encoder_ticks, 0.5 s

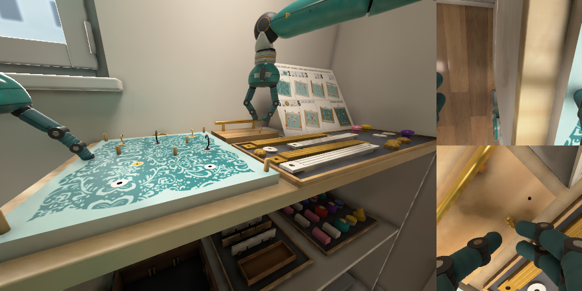R joints 118 82 -86 88 -77 86 -14, 564 -347 876, 0 0 -100, -70 -71 0, 13, tips 0 -16 146, 12 14 147, -12 14 147. L joints 95 69 -59 109 -89 84 -28, 504 167 817, 2 -17 -99, 2 -99 17, 126, tips 0 75 145, 12 -74 147, -12 -74 147. Torso joints 356. Base. Head -23 17. Camera 176 -36 923, 88 -37 -29, -39 -92 0
3390,2980,1067,3049,1167,3025,1888,13,0,-16,146,12,14,147,-12,14,147,3127,2831,1378,3285,1040,3005,1734,126,0,75,145,12,-74,147,-12,-74,147,356,0,0,2048,1788,2243

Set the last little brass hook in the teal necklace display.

3360,2980,1062,3066,1154,2990,1893,14,0,-17,146,12,15,147,-12,14,147,3137,2806,1351,3276,1013,3033,1752,117,0,60,151,12,-74,147,-12,-74,147,355,0,0,2048,1790,2243
